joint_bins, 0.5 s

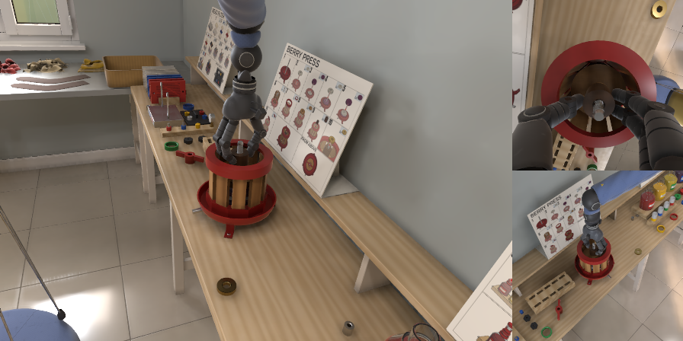R joints 103 38 -122 101 -66 5 -32, 770 -255 981, 0 -1 -100, -100 -7 0, 44, tips 0 -34 177, 15 33 178, -15 33 178. Torso joints 828. Base. Camera 306 -1027 1452, 48 72 -50, 85 -52 8

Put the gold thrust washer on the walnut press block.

145 130 131 134 117 140 130 91 128 124 128 128 131 128 128 131 128 128 128 128 128
